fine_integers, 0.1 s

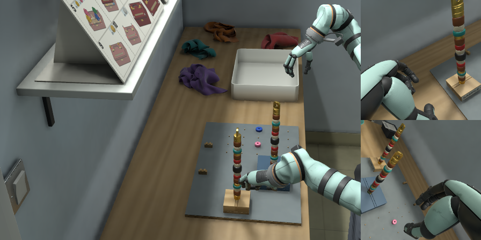R 433 -153 333, 1 0 -100, 92 40 1, 36, tips 13 15 105, 18 64 105, 4 64 105. L 543 293 197, -1 -42 -91, -100 2 0, 29, tips 13 -11 91, 13 -68 91, 5 -37 62. Base. Camera 516 1463 1176, 17 -83 -54, -98 -16 -5
43347,-15271,33291,17172,26255,128,3624,1268,1513,10454,1813,6369,10524,383,6424,10521,54331,29273,19651,19573,-20026,4379,2891,1340,-1066,9087,1309,-6755,9090,507,-3677,6217,0,0,0

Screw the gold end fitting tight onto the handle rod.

43246,-15758,33244,17209,26258,-25,3635,1207,1461,10451,1816,6353,10522,382,6409,10517,54351,29294,19630,19579,-20025,4366,2875,1344,-1054,9085,1275,-6739,9076,508,-3679,6229,2,-4,-3
